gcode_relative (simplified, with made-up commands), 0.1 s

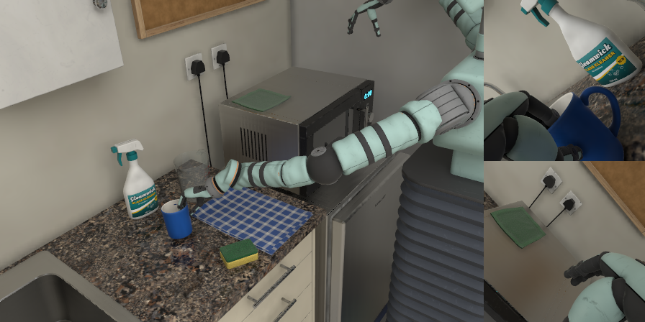R 396 -85 481, 0 0 -100, 100 0 0, 81, tips 13 -10 103, 18 89 104, 3 90 105. L 609 584 78, 28 24 -93, -72 -60 -36, 0, tips 13 -31 103, 18 -43 104, 3 -43 104. Camera -274 1296 871, 59 -65 -49, -77 -64 -7

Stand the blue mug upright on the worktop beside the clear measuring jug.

T2 G91 G1 X-0.4 Y0.1 Z-2.4
